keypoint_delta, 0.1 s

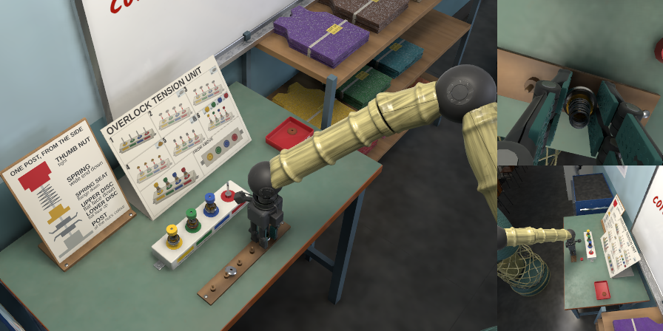R 30 1257 870, -1 100 0, 66 0 75, 29. Camera 1291, -1 75 67, 100 1 0

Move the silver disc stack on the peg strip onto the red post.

R500483500503500504497500497
